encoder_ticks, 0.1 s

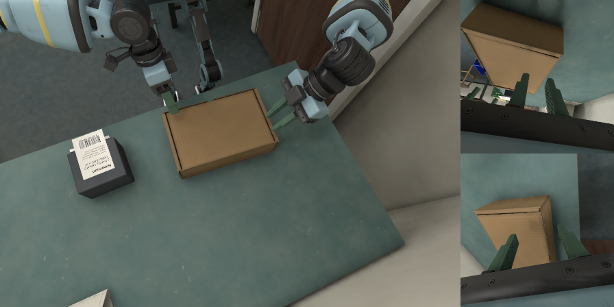R joints 149 35 -105 117 -90 70 -12, 508 -102 125, 33 12 -94, -94 -6 -34, 67. L joints 133 33 -95 70 -54 70 -54, 642 125 138, 3 -59 -81, 100 5 0, 28. Torso joints 309. Base. Camera 883 -95 738, -30 14 -94, 31 95 5
3741,2447,849,3377,1024,2847,1908,67,3557,2423,968,2846,1432,2845,1430,28,309,0,0,2048

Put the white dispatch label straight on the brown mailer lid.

3743,2605,833,3489,918,2807,1870,64,3580,2439,972,2899,1429,2869,1446,30,308,0,0,2048
